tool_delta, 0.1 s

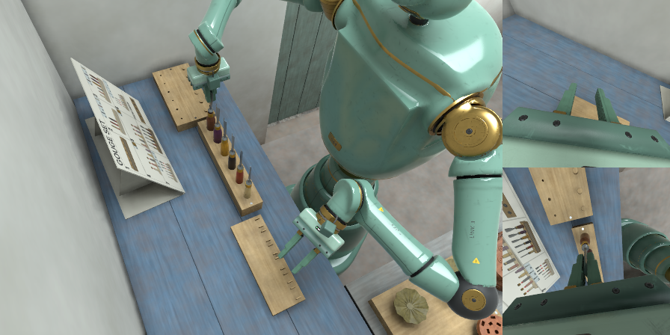R -71 855 773, 2 100 0, 90 -2 44, 6. L 143 849 272, -61 60 -52, -65 -1 76, 36. Base. Camera 1814, 5 85 52, 100 -6 0

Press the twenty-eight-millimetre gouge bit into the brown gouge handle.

R500500515500500500494 L500501501500500500500 B500500500
